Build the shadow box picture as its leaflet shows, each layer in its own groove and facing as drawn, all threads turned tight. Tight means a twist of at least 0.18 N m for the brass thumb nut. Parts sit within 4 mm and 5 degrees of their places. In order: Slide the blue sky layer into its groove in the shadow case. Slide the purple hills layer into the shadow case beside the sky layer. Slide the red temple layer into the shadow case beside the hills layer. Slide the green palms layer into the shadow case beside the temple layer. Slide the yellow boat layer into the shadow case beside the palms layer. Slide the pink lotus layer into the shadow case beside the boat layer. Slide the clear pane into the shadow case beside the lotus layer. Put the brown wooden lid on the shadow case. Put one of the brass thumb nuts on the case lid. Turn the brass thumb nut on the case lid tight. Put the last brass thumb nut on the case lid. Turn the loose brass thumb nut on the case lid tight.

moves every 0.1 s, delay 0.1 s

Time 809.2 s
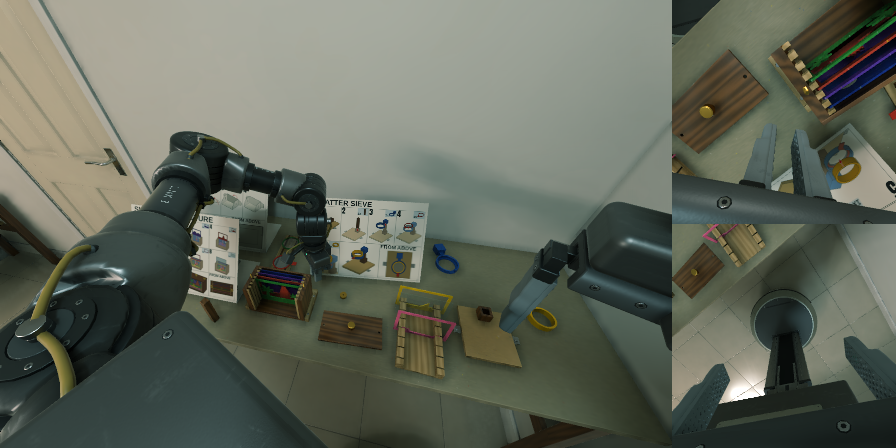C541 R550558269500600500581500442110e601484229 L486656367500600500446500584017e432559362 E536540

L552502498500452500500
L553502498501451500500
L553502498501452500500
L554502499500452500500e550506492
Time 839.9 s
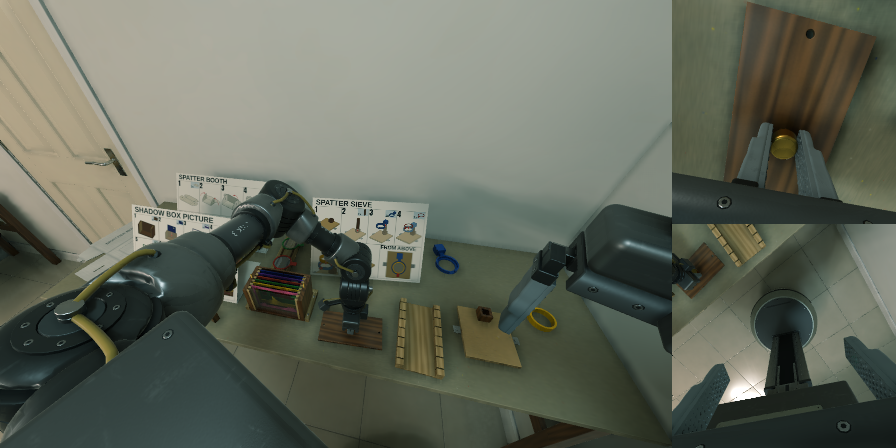C541 R550559269500600500581500442110e602484229 L510693346500600500515500599022e464584358 E536540

L500451500
L501444499
L500444499e495461506
L500454500e496467504
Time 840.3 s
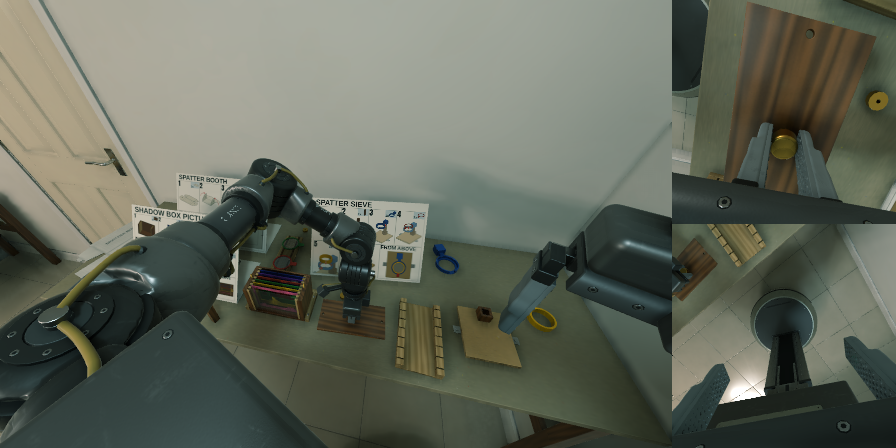C541 R550559269500600500581500442110e602484229 L510674346500600500515500599022e461571362 E536540

L499469500e497478502
L500484500e498487501
hold
hold
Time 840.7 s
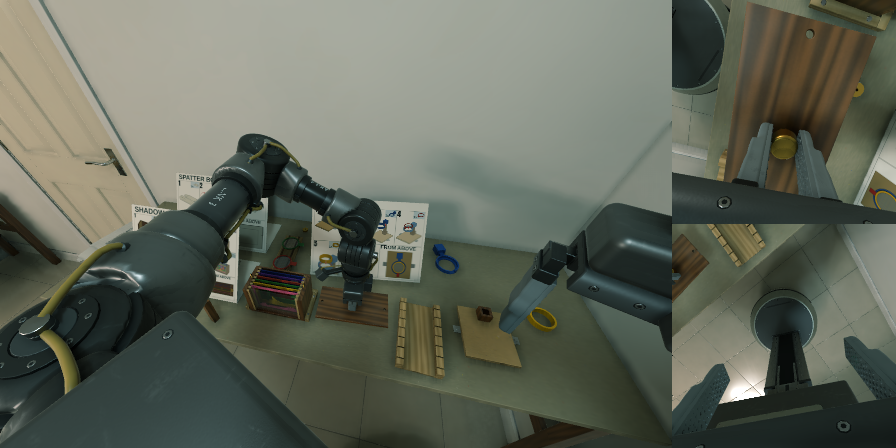C541 R550558269500600500581500442110e602484229 L510659346500600500515500599022e459561363 E536540

hold
L491492506
L479485514
L464484523
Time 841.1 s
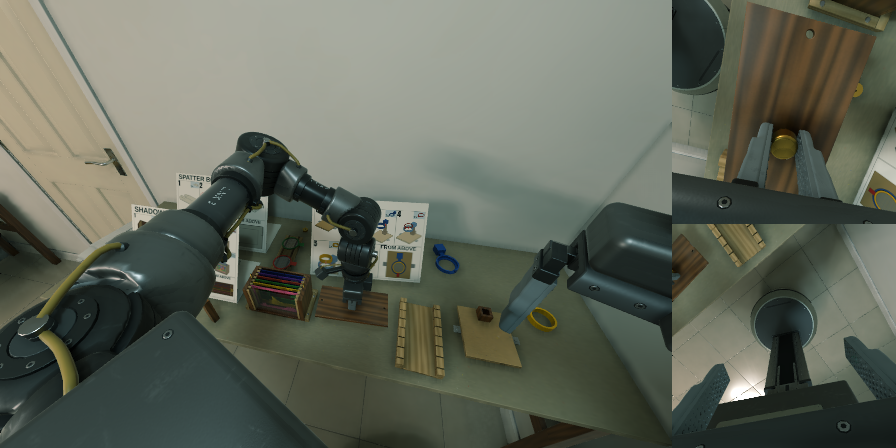C541 R550558269500600500581500442110e601484229 L508658347500600500515500599022e458559363 E536540

L451487528500501500500
L443491529500502500500
L442494526e440492492
L440496522500501500500
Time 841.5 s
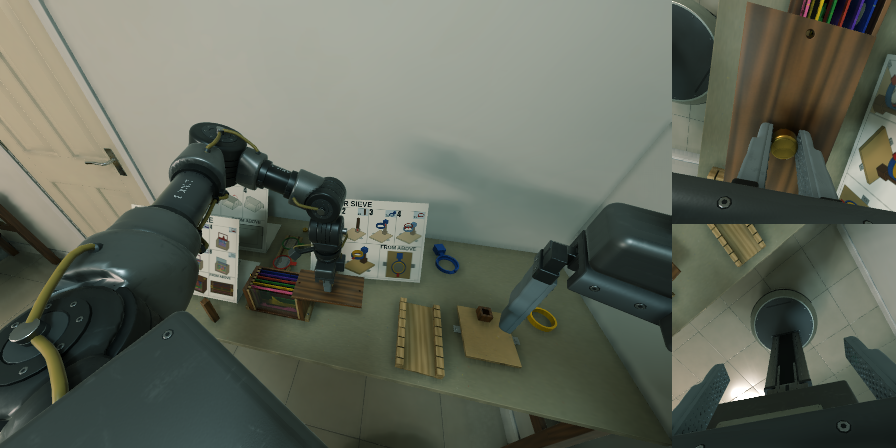C541 R550558269500600500581500442110e602484229 L490652358500600500517500599022e436555363 E536540

L440496519500501500500
L440499516500501501500
L442502515500502501500
L457511511
